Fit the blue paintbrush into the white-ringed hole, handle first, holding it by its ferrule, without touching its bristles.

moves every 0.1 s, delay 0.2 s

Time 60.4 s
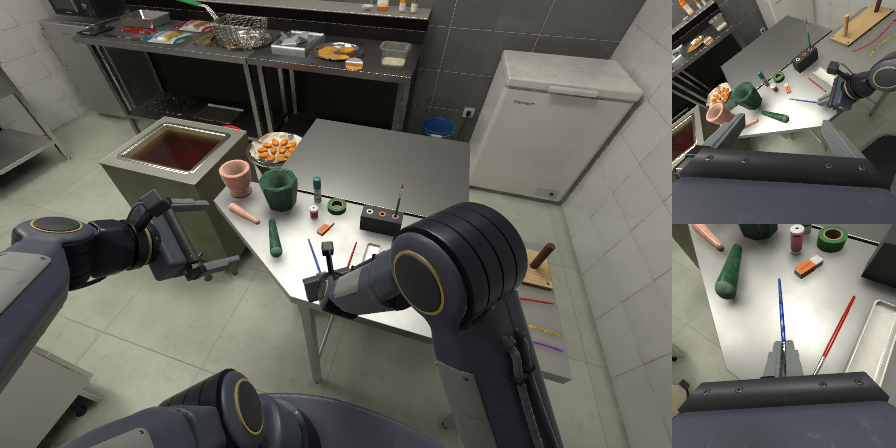C548 R491664357479572566595499532005e527554290 L447601339546559566554540426110e449536234

R506482502504487487500
R507483504504487487500
R508484505504488488500
R509484505505487488500
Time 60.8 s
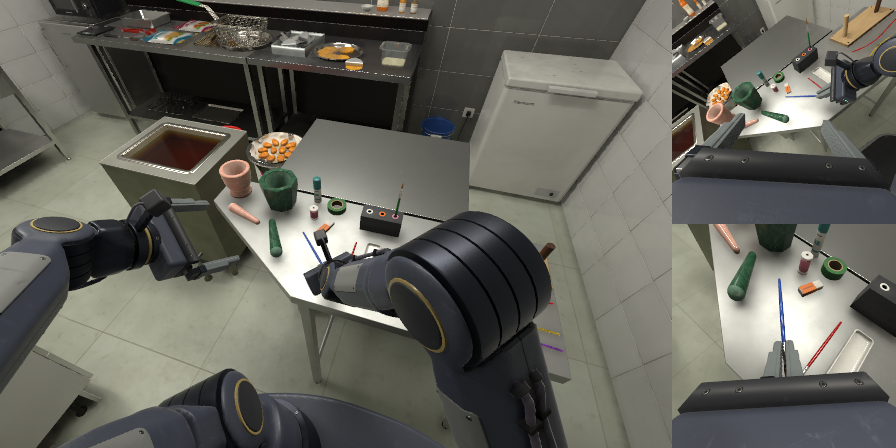C548 R492655358480573566586482547005e524548280 L447601339546559566554540426110e449536234

R511484506505487487500
R513484508504487487500
R513484509504487488500
R514484510504487488500
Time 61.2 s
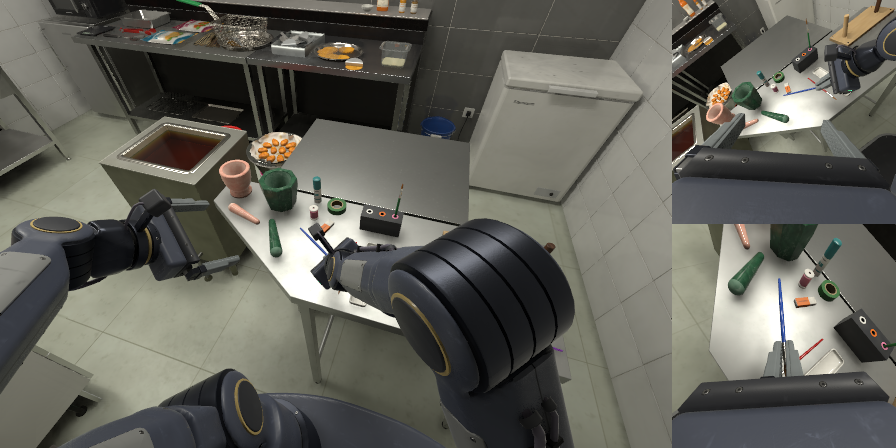C548 R496648361481572567570463560005e524546276 L447601339546559566554541426110e449536234

R515485511504488487500
R515485511504488487500
R516486512504487488500
R517486513504487488500
